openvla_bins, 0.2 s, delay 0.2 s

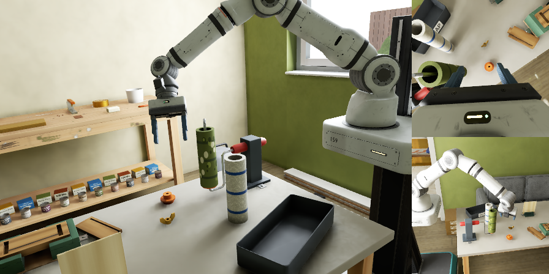R -106 3 913, 11 97 -23, -99 12 3, 76. Base. Camera 467, -8 -95 -29

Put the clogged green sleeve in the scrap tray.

150 107 137 101 128 129 176 128 128 128
